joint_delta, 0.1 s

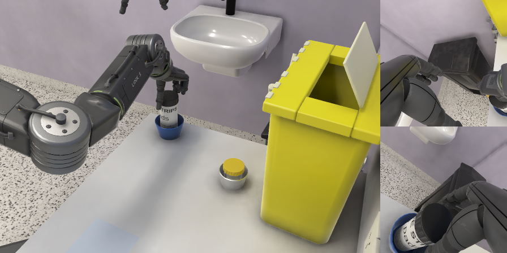R joints 64 40 -67 97 59 -62 19, 577 -111 1020, 0 0 -100, 82 57 0, 81, tips 13 -8 104, 20 86 105, 5 87 105, -8 34 54, -18 33 48. L joints 131 6 -112 87 95 -69 80, 534 -64 1247, 0 0 -100, -100 0 0, 81, tips 13 10 103, 18 -89 104, 3 -90 105, -11 -90 102, -24 -88 86. Torso joints 811. Camera 336 -912 1554, 28 75 -60, 94 -34 1

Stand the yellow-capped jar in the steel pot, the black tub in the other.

R520511512519520473502499t500497499i500503499m500503500r500500502l500500502 L500500500500500500500500
